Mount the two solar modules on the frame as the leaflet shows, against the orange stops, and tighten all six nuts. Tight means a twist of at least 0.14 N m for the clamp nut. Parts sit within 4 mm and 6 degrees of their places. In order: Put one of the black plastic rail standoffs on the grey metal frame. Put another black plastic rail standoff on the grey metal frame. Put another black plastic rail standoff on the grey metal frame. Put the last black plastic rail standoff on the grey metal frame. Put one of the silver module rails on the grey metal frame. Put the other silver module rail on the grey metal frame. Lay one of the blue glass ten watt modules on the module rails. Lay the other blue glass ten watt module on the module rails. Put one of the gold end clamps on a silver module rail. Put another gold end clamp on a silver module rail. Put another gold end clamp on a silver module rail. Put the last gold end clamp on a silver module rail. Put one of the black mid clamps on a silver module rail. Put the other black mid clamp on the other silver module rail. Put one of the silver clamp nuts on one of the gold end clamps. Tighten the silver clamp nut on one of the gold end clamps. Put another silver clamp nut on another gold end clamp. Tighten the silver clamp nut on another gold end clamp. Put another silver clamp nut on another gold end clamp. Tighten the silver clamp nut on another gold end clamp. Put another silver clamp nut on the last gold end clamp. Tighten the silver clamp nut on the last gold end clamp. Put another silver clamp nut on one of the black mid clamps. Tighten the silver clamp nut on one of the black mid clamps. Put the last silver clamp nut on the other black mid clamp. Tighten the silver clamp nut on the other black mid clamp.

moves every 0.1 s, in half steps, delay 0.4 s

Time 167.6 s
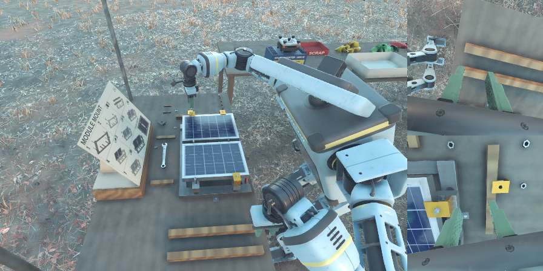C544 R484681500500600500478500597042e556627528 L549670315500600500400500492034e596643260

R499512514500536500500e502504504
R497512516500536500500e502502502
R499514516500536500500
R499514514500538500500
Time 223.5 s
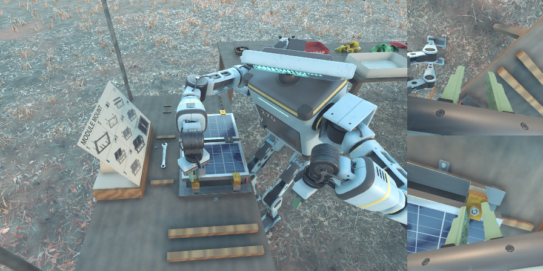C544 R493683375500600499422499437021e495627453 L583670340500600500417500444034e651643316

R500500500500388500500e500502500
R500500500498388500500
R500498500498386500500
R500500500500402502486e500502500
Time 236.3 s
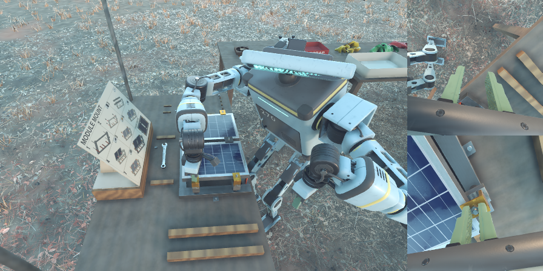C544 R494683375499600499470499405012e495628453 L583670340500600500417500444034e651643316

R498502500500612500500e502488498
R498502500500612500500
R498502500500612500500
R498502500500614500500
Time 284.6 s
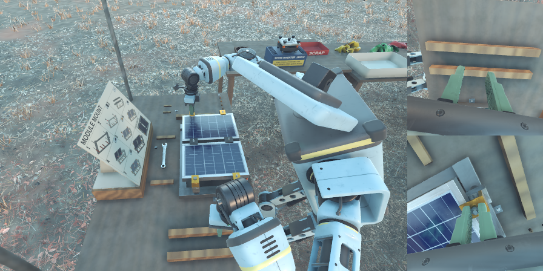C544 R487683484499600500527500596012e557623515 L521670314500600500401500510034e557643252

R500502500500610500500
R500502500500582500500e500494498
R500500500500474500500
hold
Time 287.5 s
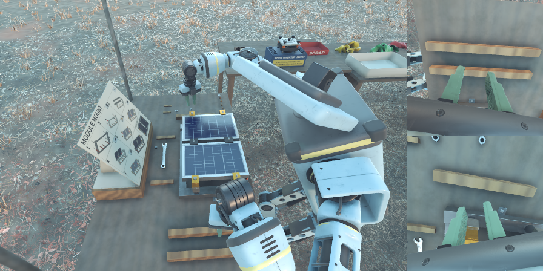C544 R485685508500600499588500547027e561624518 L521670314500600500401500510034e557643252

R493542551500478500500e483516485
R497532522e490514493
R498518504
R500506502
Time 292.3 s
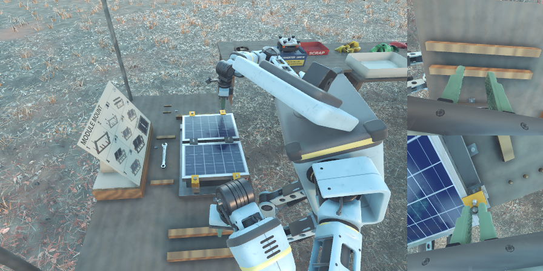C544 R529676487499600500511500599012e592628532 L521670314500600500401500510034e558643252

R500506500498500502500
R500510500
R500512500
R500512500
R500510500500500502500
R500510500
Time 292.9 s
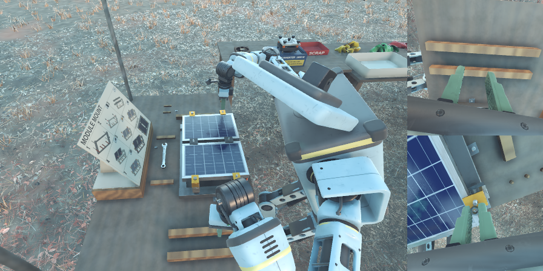C544 R529677487499600500511501599012e592628532 L521670314500600500401500510034e558643252

R500510500
R500510500
R500512500
R500512500
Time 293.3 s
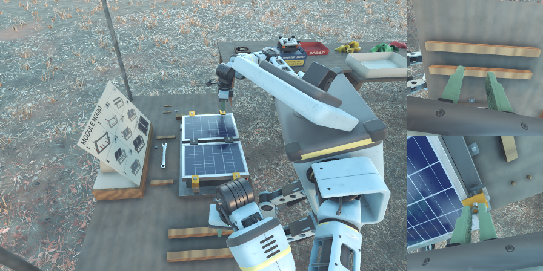C544 R529679487498600499511501599012e593629533 L521670314500600500401500510034e557643252

R500510500
R500508500
Re500494498
R500500500
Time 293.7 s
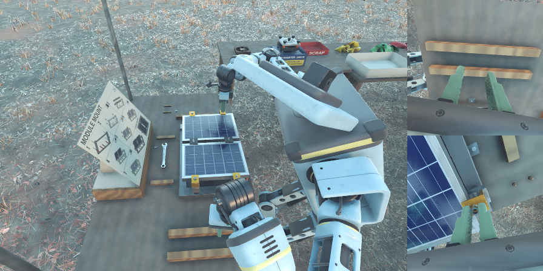C544 R529682487498600499511501599012e593629533 L521670314500600500401500510034e557643252

hold
hold
hold
hold
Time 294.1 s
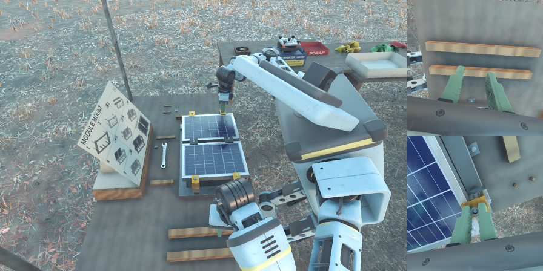C544 R529683487498600500511501599012e593629533 L521670314500600500401500510034e558642252

hold
R500500500500544500500
R500500500498588500500
R500500500498606500500
R500500500498608498500
R500500500498608498500
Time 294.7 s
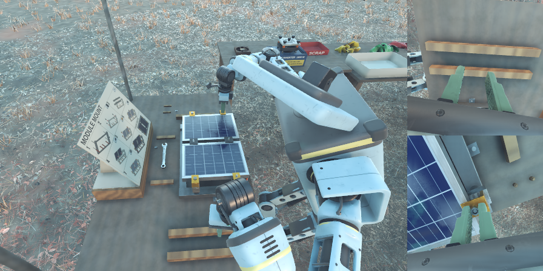C544 R529683487498600500515501599012e593629533 L521670314500600500401500510034e558642252

R500500500498610500500
R500500500498608500500
R500500500498610500500
R500500500498608500500e502496498
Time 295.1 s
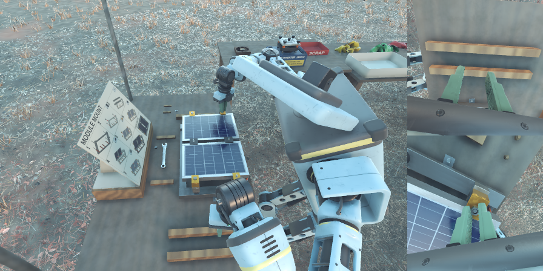C544 R529683487498600500580502560012e592629533 L521670314500600500401500510034e558642252

R500500500498602500500
R500500500498566500500
hold
R500500500500504500500
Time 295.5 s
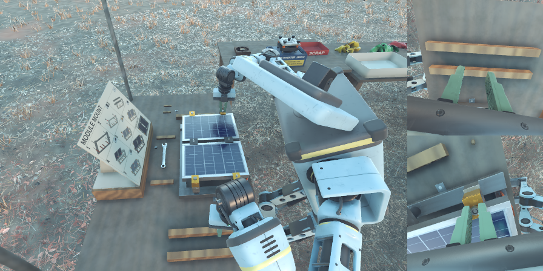C544 R529683487498600500599502484012e593630533 L521670314500600500401500510034e558642252

hold
hold
R500500500500454500510
R500500500500408500509
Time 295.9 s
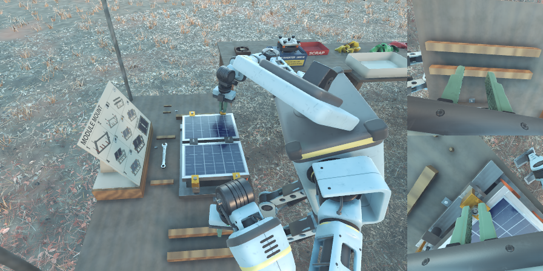C544 R529683487498600499585502447012e593630533 L521670314500600500401500510034e558642252

R500502500502388500500e500498498
R500502500502386502500
R498500498500386502500
R500500500500386500500
R500500500502388500500e498496500 Le500500498
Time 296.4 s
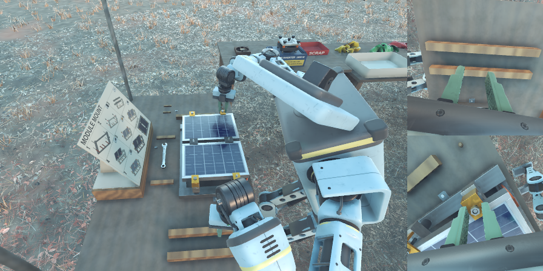C544 R529683487498600499597502477021e593630533 L521670314500600500401500510034e558642252

R500500500502388500500
R500498500502386502500
R500500500500386502500
R500502500500388500500
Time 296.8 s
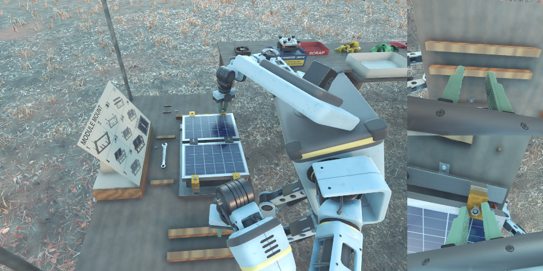C544 R529683487498600499582502557021e592630533 L521670314500600500401500510034e558642252

R500500500502388500500e500494498
R500500500502388500500 Le498504502
R500500498502386502500
R500502500502386500500
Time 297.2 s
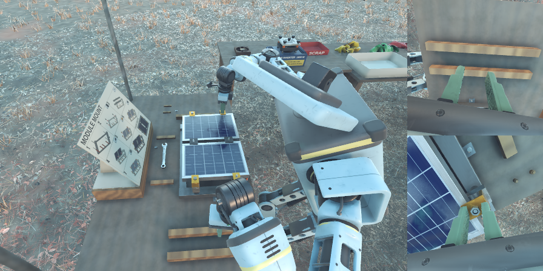C544 R529683487498600499513501599021e593630533 L521670314500600500401500510034e558642251

R500500500500386500500
R500500500500388500500e500498498
R500500500500388502500
R498500500502386502500
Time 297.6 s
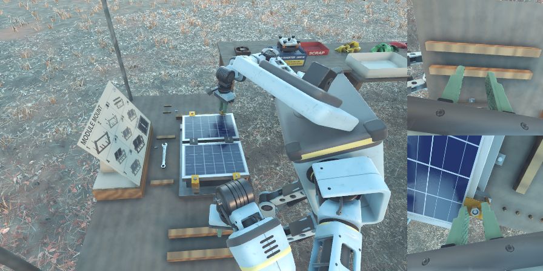C544 R529683487498600500435499576021e592630533 L521670314500600500401500510034e558643252

R500502500502388502500
R500500500502386502500e500496500 Le500498500
R500500500500386500500
R500498500500386500500
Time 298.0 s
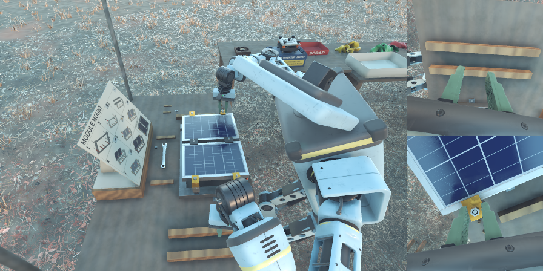C544 R529683487498600499400498503021e592630533 L521670314500600500401500510034e558642252

R500500500502388500500
R500500500502388502500
R500502500500404502486e502496500 Le500498500
R500500500500480500500
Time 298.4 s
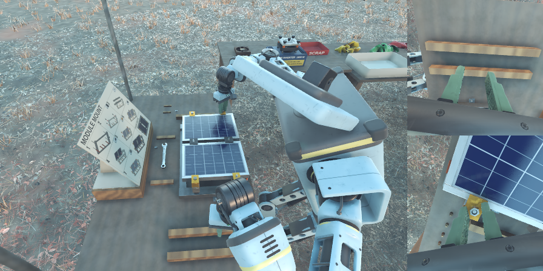C544 R529683487498600499431498427021e592630533 L521670314500600500401500510034e558642252

R500500500500562500500
R500500498498604500500
R500500498498612500500
R500500498498614498500
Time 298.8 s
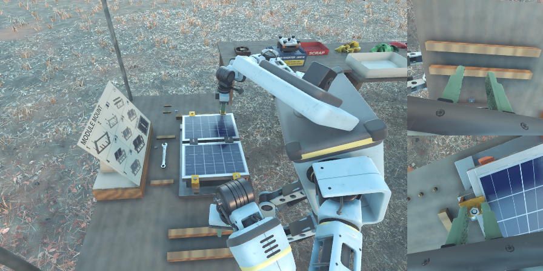C544 R529683487498600500503500400018e592631533 L521670314500600500401500510034e558642251

R500500498498614498500e498494500 Le500498500
R500500498498614500500 Le498508500
R500500496498614500500
R500500496498614498500
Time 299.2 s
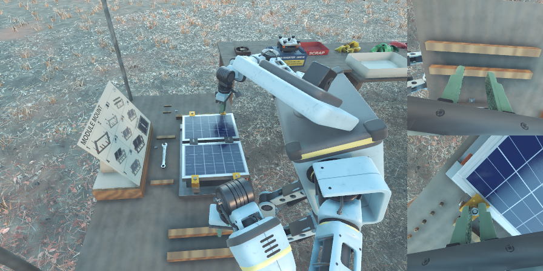C544 R529683487498600500445498417012e592631533 L521670314500600500401500510034e558642251

R498500496496612500500e500496498
R498500496496614500500
R498500496498614500500
R498500496498612500500
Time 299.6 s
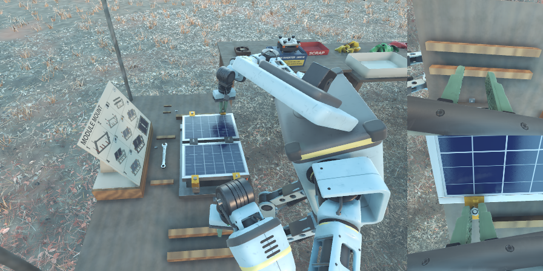C544 R529683487498600500401498485012e592631533 L521670314500600500401500510034e557643252

R498500496498612500500e502494500 Le500498500
R498500498496612500500
R498500498498614500500
R498500498498614500500
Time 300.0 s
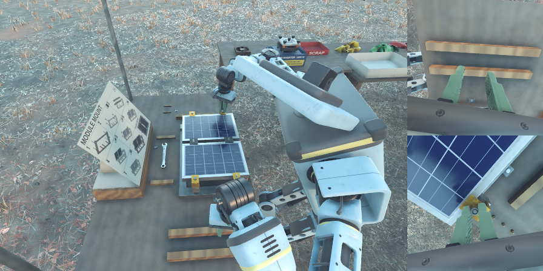C544 R529683487498600500423499563012e592631533 L521670314500600500401500510034e558642252

R498500498498614500500
R498500498498614500500e500498498
R498500498498614500500
R498500498498612500500
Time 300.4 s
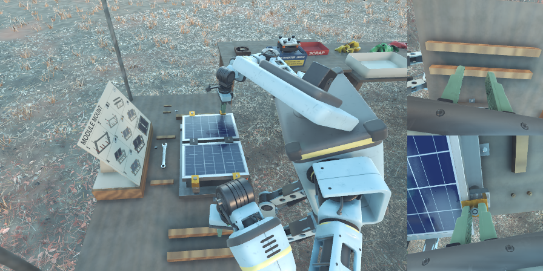C544 R529683487498600500495500600012e592630533 L521670314500600500401500510034e558642251

R498500498498614500500e502498500
R498500500498612500500 Le498508500
R498500500498612500500e504498500
R498500500498614500500
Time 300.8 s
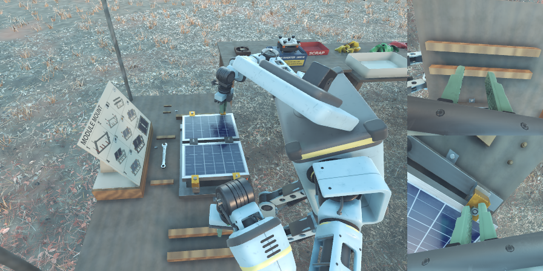C544 R529683487498600500570501571012e592630533 L521670314500600500401500510034e558642251

R498500500498606500500
R498500500500566500500
R500500500500524502500
R500500500500504502500
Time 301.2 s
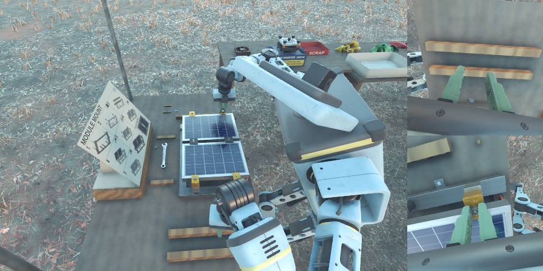C544 R529683487499600500600501495012e592630533 L521670314500600500401500510034e558643252

hold
R500500500500492500510
R500500500500454500509
R500500500500412500500e502494498
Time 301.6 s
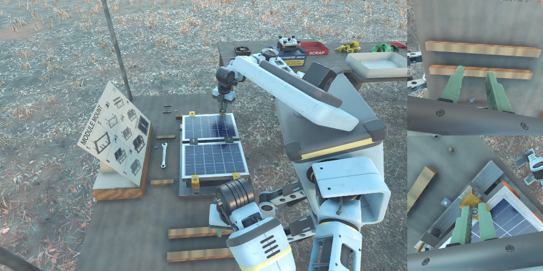C544 R529683487498600500585501447012e592630533 L521670314500600500401500510034e558643252

R500500500502392500500
R498500500502386502500
R500502500500386500500
R500500500500388500500
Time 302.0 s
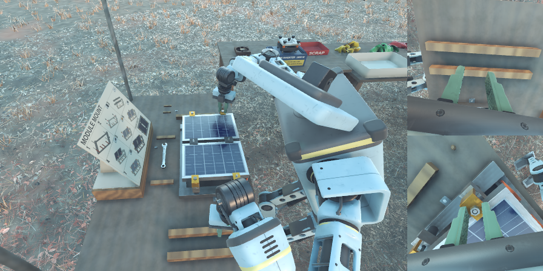C544 R529683487498600499591502459022e592630533 L521670314500600500401500510034e558643252

R500500500502388502500e502498498
R500500500502388502500
R500498500500388500500
R500500500500388500500
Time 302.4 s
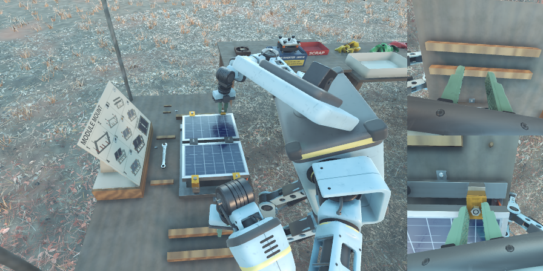C544 R529684487498600499592502539021e592630533 L521670314500600500401500510034e558642252

R500500500502388502500e500496500 Le500500498
R502500500502388502500
R500498500502386500500
R500500500502386500500
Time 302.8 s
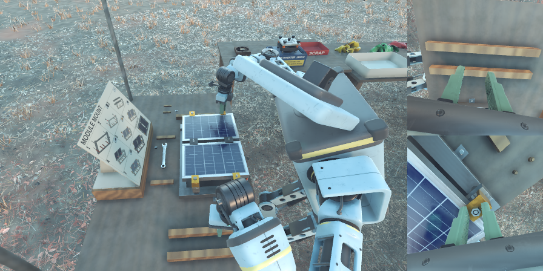C544 R529683487498600499533501594021e592630533 L521670314500600500401500510034e558642252

R500502500502386500500
R500500500500388502500e500498498
R500500500500388502500 Le498504502
R500500500502386502500
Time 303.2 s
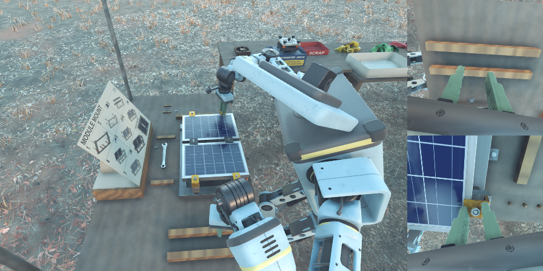C544 R529683487498600499453499588021e592630533 L521670314500600500401500510034e558642251

R500502500502386500500
R498498500502388500500e500496498
R500500500502388500500
R500500500500388502500
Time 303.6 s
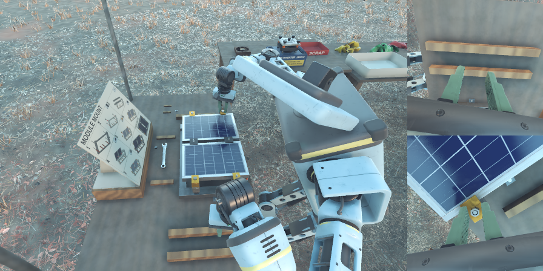C544 R529683487498600499403498524021e592630533 L521670314500600500401500510034e558642252

R500502500500388500500
R500500500500386502500e500496500 Le500500498
R500500500502386502500
R500498500502402502486
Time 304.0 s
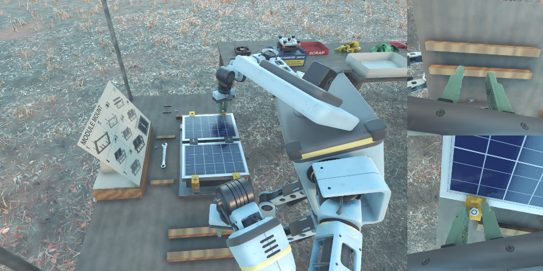C544 R529683487498600500417498444021e592630533 L521670314500600500401500510034e558642252

R500500500500480500500
R500500500498564498500
R500500498498606498500
R500500498500612500500e500496498
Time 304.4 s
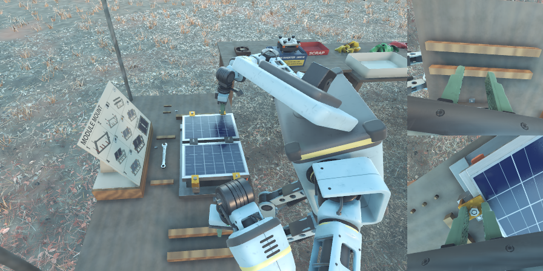C544 R529684487498600499486499401021e592631533 L521670314500600500401500510034e558642251

R500500498500614500500
R500500498498614500500
R500500496498614500500
R500500496498614500500e500494500 Le500498500
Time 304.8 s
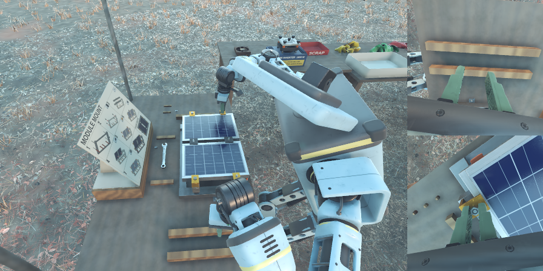C544 R529683487498600499463499407012e592631533 L521670314500600500401500510034e558642251

R500500496496614500500 Le498504502
R500500496496614500500
R498500496496612500500
R498500496498612500500
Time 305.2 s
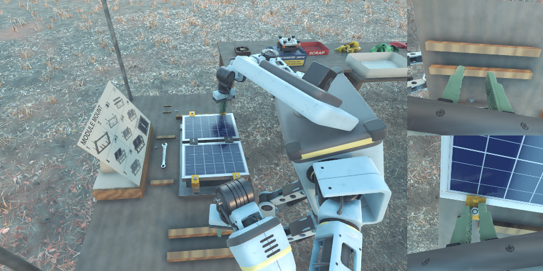C544 R529683487498600500406498465012e592631533 L521670314500600500401500510034e558642251

R498500496498614500500
R498500496498614500500
R498500496496614500500e500496500 Le500498500
R496500498496614500500
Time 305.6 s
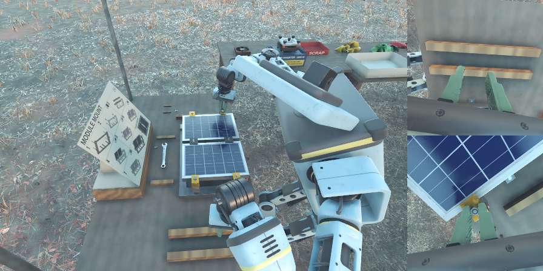C544 R529683487498600500411498546012e592630533 L521670314500600500401500510034e558642252

R496500498498614500500
R496500498498614500500
R496500498498612502500e502496500 Le500498500
R496500498498612502500
